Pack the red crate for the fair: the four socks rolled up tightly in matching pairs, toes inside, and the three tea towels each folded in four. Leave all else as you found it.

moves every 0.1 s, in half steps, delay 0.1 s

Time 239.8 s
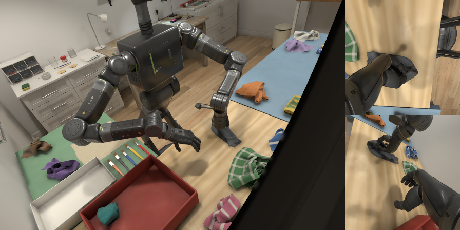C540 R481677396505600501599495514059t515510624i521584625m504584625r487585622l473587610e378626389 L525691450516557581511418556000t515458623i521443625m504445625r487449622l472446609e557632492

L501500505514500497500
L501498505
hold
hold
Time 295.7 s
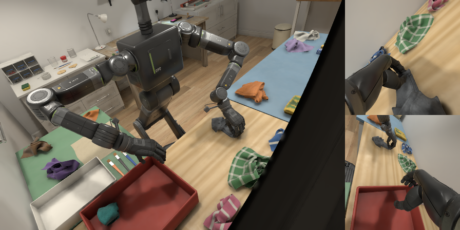C540 R447658370506600501598494519059t515510624i521584625m504584625r487585622l473587610e355594398 L543702432507599490446512583001t515457621i521441625m504442625r487445622l472443609e568632521

L499460506503500502500t501495498
R501498503 L498456508503500502500
L498460508503500502500r500501500l500501500
L499466506502502504500e510476499
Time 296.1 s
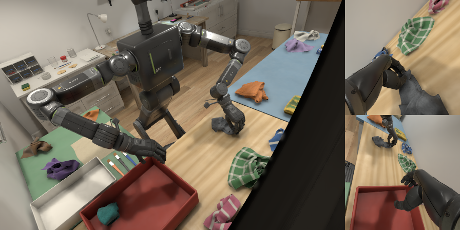C540 R447658370506600501598494519059t515510624i521584625m504584625r487585622l473587610e355594398 L542696433506600493445509583000t515458621i521442624m504443624r487445622l472443609e569628521

L500476504
L501486503502500501500
hold
hold
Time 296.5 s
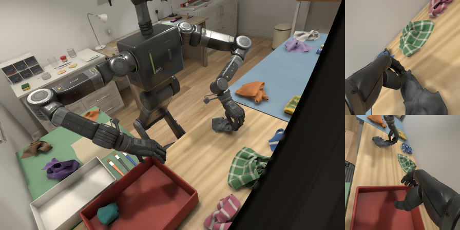C540 R447658370506600501598494519059t515510624i521584625m504584625r487585622l473587610e355594399 L542691434504600494446507584000t515458621i521442624m504443624r487446622l472444609e571625521

hold
hold
L499484506500504500500
L496464511502510501500
L494444517503516502500
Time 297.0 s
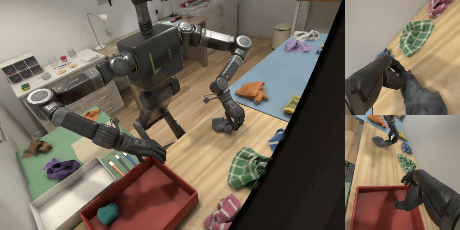C540 R447658370506600501598494519059t515510624i521584625m504584625r487585622l473587610e355594399 L542689435504600495446507584000t515458621i521442624m504443624r487446622l472444609e571624522

L493432524503522502500
L493422526503526502500e516440528
L493418526505526503500
L496420523505526503500
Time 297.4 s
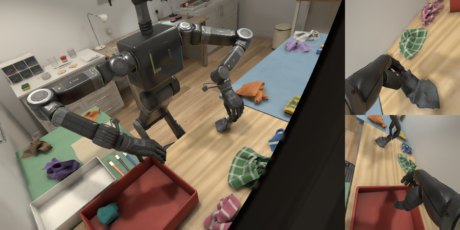C540 R447658370506600501598494519059t515510624i521584625m504584625r487585622l473587610e355594399 L540676439502600496459504591000t516458621i521442624m504443624r487446622l472444609e575615527

L499424521505528503500
L503426518506530501500
L507428516504532500500
L507428516504534500500e500448528
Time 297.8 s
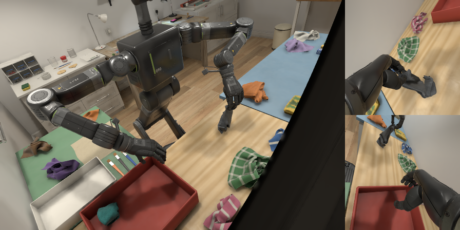C540 R447658370506600501598494519059t515510624i521584625m504584625r487585622l473587610e355594399 L539660443501600500479500598000t516458621i520442624m504443624r487446622l472444609e577603534

L508426514504536500500
L508426514502536501500
L510430515502536501500
L511432516504536500500
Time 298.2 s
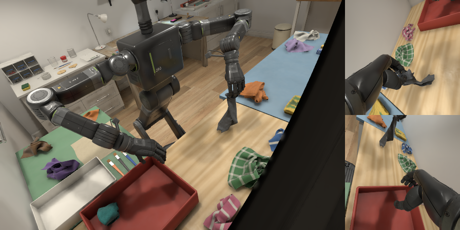C540 R447658370506600501598494519059t515510624i521584625m504584625r487585622l473587610e355594398 L541644446501600502505498600000t516458621i520442624m504443624r487446622l472444609e576593540

L511438516504534500500
L511444516504534500500
L514450515503536499500
L514460515503536499500
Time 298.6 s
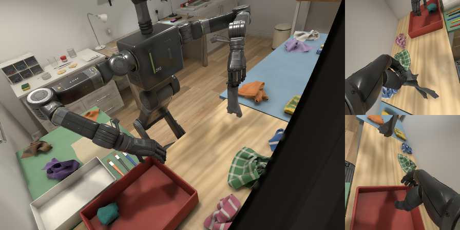C540 R447658370506600501598494519059t515510624i521584625m504584625r487585622l473587610e355594398 L543631449502600504530495595000t516458621i520442624m504443624r487446622l472444609e576589543

L516468516503536499500
L519480519503536499500
L521488520502534501500
L522492522502532501500
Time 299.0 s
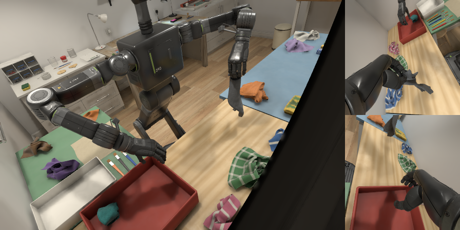C540 R447658370506600501598494519059t515510624i521584625m504584625r487585622l473587610e355594398 L546624453504600505554493584000t516458621i520442624m504444624r487446622l472444609e576589543

L522494522500530500500e499498506
L519496519500522500500
L515498514500516500500
hold
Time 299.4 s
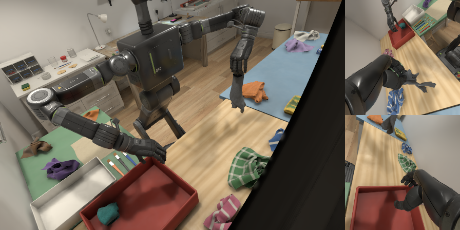C540 R447658370506600501598494519059t515510624i521584625m504584625r487585622l473587610e355594398 L551623457505600504570494571000t517458621i520442624m504444624r487446622l472444609e576589545

hold
hold
hold
L501498503
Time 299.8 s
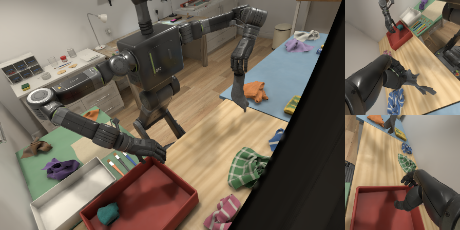C540 R447658370506600501598494519059t515510624i521584625m504584625r487585622l473587610e355594398 L551623458505600504573493568000t517458621i520442624m504444624r487446622l472444609e576589545

hold
hold
hold
hold
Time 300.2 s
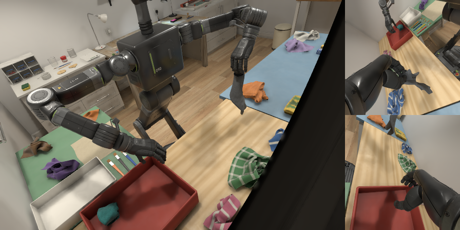C540 R447658370506600501598494519059t515510624i521584625m504584625r487585622l473587610e355594398 L551623458505600504573493568000t517458621i520442624m504444624r487446622l472444609e576589545

hold
hold
hold
hold
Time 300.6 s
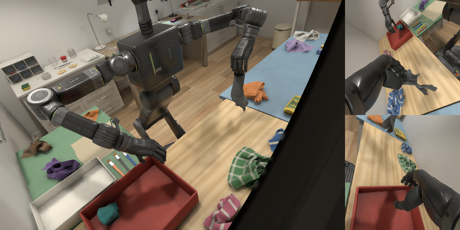C540 R447658370506600501598494519059t515510624i521584625m504584625r487585622l473587610e355594398 L551623458505600504573493569000t517458621i520442624m504444624r487446622l472444609e576589545

hold
hold
hold
hold
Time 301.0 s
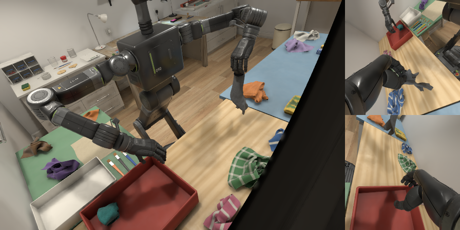C540 R447658370506600501598494519059t515510624i521584625m504584625r487585622l473587610e355594398 L551623458505600504573493569000t517458621i520442624m504444624r487446622l472444609e576589545

hold
hold
hold
hold
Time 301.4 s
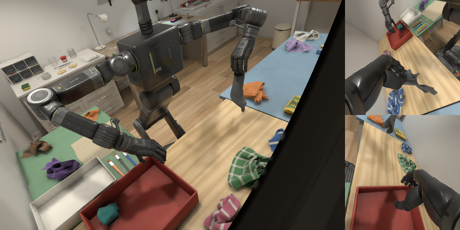C540 R447658370506600501598494519059t515510624i521584625m504584625r487585622l473587610e355594398 L551623458505600504573493569000t517458621i520442624m504444624r487446622l472444609e576589545

hold
hold
hold
hold
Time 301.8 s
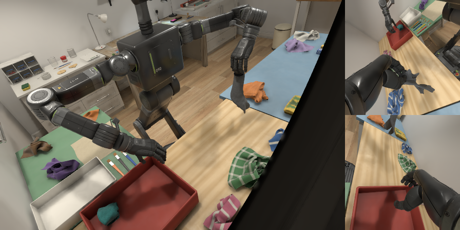C540 R447658370506600501598494519059t515510624i521584625m504584625r487585622l473587610e355594398 L551623458505600504573493569000t517458621i520442624m504444624r487446622l472444609e576589545

hold
hold
hold
hold
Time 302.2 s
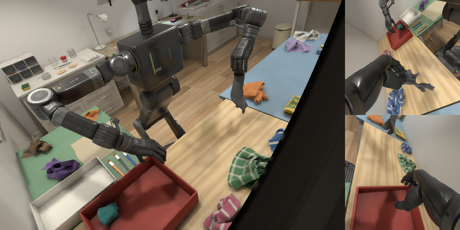C540 R447658370506600501598494519059t515510624i521584625m504584625r487585622l473587610e355594398 L551623458505600504573493569000t517458621i520442624m504444624r487446622l472444609e576589545

hold
hold
hold
hold
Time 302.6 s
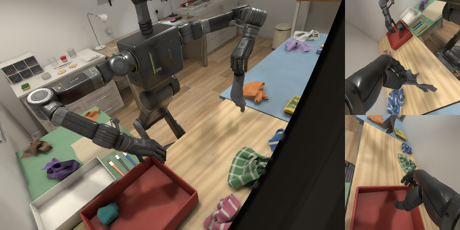C540 R447658370506600501598494519059t515510624i521584625m504584625r487585622l473587610e355594398 L551623458505600504573493569000t517458621i520442624m504444624r487446622l472444609e576589545

hold
hold
hold
hold
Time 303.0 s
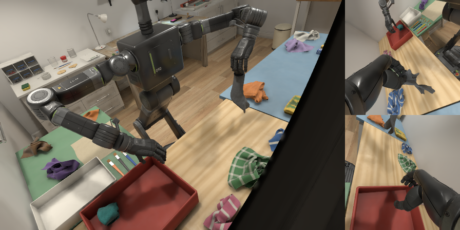C540 R447658370506600501598494519059t515510624i521584625m504584625r487585622l473587610e355594398 L551623458505600504573493569000t517458621i520442624m504444624r487446622l472444609e576589545

hold
hold
hold
hold
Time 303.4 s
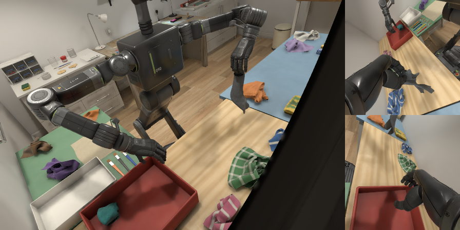C540 R447658370506600501598494519059t515510624i521584625m504584625r487585622l473587610e355594398 L551623458505600504573493569000t517458621i520442624m504444624r487446622l472444609e576589545

hold
hold
hold
hold
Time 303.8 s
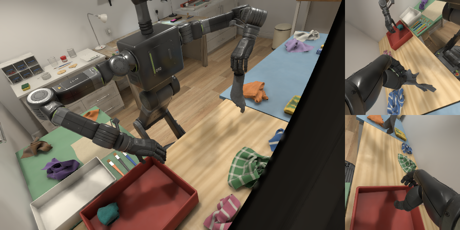C540 R447658370506600501598494519059t515510624i521584625m504584625r487585622l473587610e355594398 L551623458505600504573493569000t517458621i520442624m504444624r487446622l472444609e576589545

hold
hold
hold
hold
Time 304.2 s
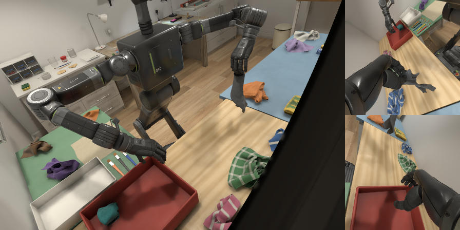C540 R447658370506600501598494519059t515510624i521584625m504584625r487585622l473587610e355594398 L551623458505600504573493569000t517458621i520442624m504444624r487446622l472444609e576589545

hold
hold
hold
hold
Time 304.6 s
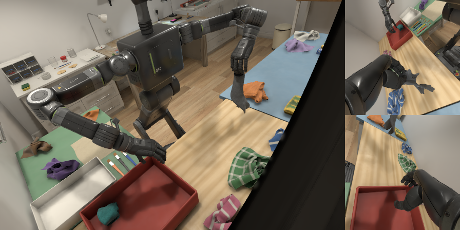C540 R447658370506600501598494519059t515510624i521584625m504584625r487585622l473587610e355594398 L551623458505600504573493569000t517458621i520442624m504444624r487446622l472444609e576589545

hold
hold
hold
hold
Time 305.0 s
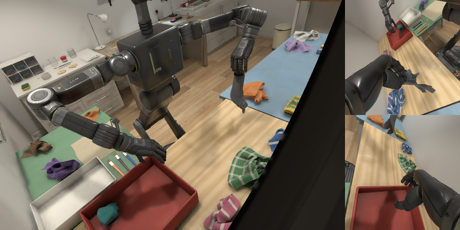C540 R447658370506600501598494519059t515510624i521584625m504584625r487585622l473587610e355594398 L551623458505600504573493569000t517458621i520442624m504444624r487446622l472444609e576589545

hold
hold
hold
L498514499
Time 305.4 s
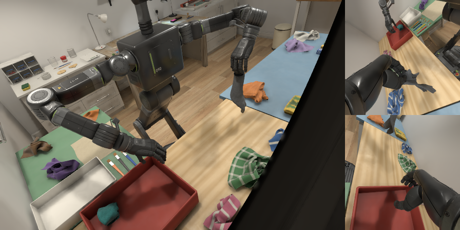C540 R447658370506600501598494519059t515510624i521584625m504584625r487585622l473587610e355594398 L551623458505600504573493569000t517458621i520442624m504444624r487446622l472444609e576589545

L496530495
L493546491499502502500
L489556487498502503500
L484564484496500502500
